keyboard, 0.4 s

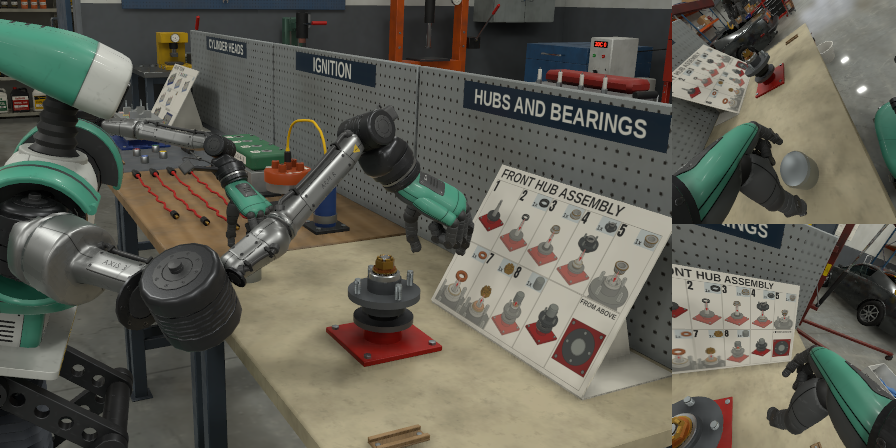R 156 350 1075, 5 94 34, 99 1 -16, 32, tips 15 14 124, 15 79 126, 7 43 74, -10 41 66, -21 39 59. L -183 503 1520, -1 100 -1, -71 0 70, 61, tips 15 5 124, 15 -98 126, 6 -44 74, -10 -40 66, -21 -39 59. Base. Camera 572, 0 28 96, 100 -1 0

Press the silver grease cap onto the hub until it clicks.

L> d3 f24 s4 x18 thumb 0 -14 0 index 0 13 0
